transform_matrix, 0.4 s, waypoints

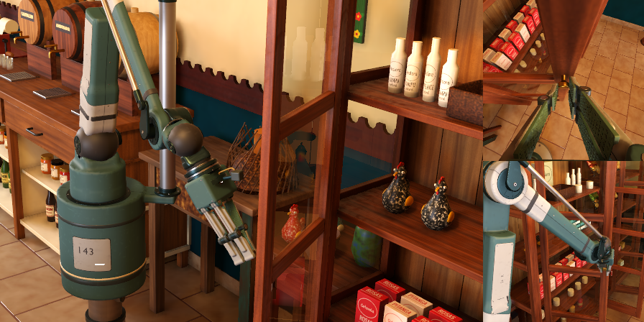R 627 529 1108, 25 53 -81, 92 -40 2, 25. Camera 2222 628 1935, -93 -7 -35, -8 100 3
matrix: 0.319 0.915 0.246 0.627 0.750 -0.403 0.525 0.529 0.580 0.017 -0.815 1.108; gripper: 0.025

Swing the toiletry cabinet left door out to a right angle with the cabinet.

matrix: 0.466 0.818 0.338 0.573 0.673 -0.575 0.465 0.454 0.575 0.011 -0.818 1.108; gripper: 0.001
